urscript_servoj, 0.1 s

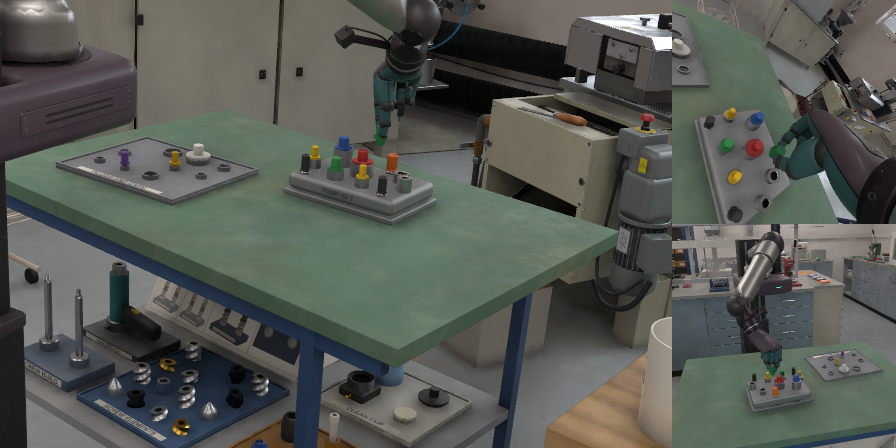R joints 4 77 -39 57 -89 -59 78, 714 -146 130, 3 2 -100, 82 58 4, 4, tips 15 33 124, 17 58 126, 7 45 62, -10 43 56, -22 42 51. Torso joints 877. Base. Camera -863 -917 621, 82 44 -36, 49 -87 7
servoj([0.0779, 1.3357, -0.6771, 0.9994, -1.5505, -1.0327, 1.3597])
rq_move(246)
set_thumb([0.015, 0.033, 0.124])
set_index([0.017, 0.058, 0.126])
set_middle([0.007, 0.045, 0.062])
set_ring([-0.010, 0.043, 0.056])
set_little([-0.022, 0.042, 0.051])
set_torso([0.877])
set_base([0.000, 0.000, 0.0000])

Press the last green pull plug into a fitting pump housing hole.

servoj([0.1514, 1.4069, -0.6877, 0.8855, -1.5448, -1.0136, 1.4287])
rq_move(255)
set_thumb([0.017, 0.049, 0.119])
set_index([0.019, 0.041, 0.119])
set_ring([-0.010, 0.042, 0.056])
set_base([0.000, 0.000, -0.0001])
